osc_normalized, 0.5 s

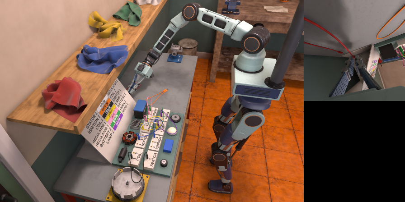R 673 92 859, 34 79 -52, -92 39 -2, 8. Base. Camera 244 1104 1721, 21 -72 -66, -97 -25 -3

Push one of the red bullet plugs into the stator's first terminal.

[-0.571, -0.033, 0.591, -0.162, -0.059, 0.119, 1.00, 0.000, 0.000, 0.000]
